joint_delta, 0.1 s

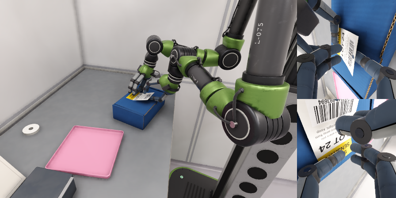R joints -26 -3 105 0 -94 -55, 450 42 97, 20 69 -70, 3 71 70, 8, tips 0 -11 144, 12 15 147, -12 14 146. L joints -47 -21 122 -7 -94 44, 373 39 110, 77 -3 -64, -64 2 -77, 18, tips 0 19 145, 12 -16 146, -12 -16 147. Torso joints 752. Base. Camera 108 674 512, 33 -78 -53, -91 -42 6

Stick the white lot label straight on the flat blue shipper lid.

R499500494501505501515t500485505i500500500m500500500 L501500501500499499512t500509500i500496500m500496500
